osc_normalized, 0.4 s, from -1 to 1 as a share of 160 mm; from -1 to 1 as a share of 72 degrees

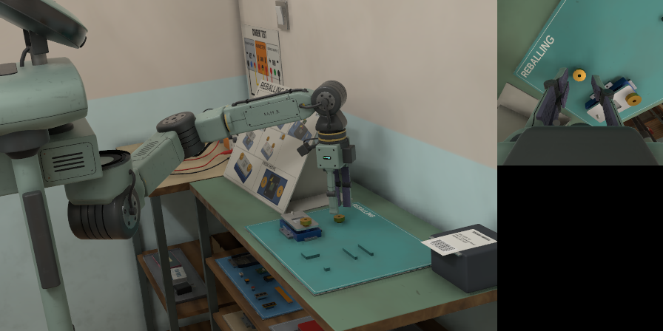R 754 98 54, 1 1 -100, -70 -72 -1, 40. Camera 112 -1446 638, 26 92 -27, 95 -30 -11

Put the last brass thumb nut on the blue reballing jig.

[0.006, 0.003, -0.008, -0.003, 0.006, 0.000, 0.33]
